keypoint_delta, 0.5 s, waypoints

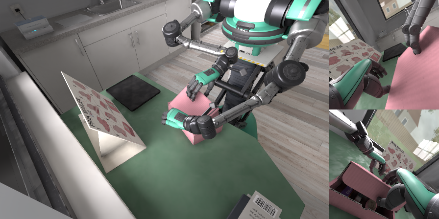R 107 517 574, -32 93 -16, -84 -36 -42, 48, tips 15 17 124, 21 79 125, 4 80 125, -12 85 122, -27 78 109. L -12 578 498, -21 88 42, 76 42 -50, 30, tips 15 -24 124, 21 -69 126, 4 -69 126, -12 -69 122, -27 -72 109. Base. Camera 643, -6 71 70, 100 9 0

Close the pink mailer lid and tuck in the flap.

R514521507463488481496490498t500505500i500495499m500497500r500500500l500498500 L500500500503502497496499502r500501500l499500500 B500500500
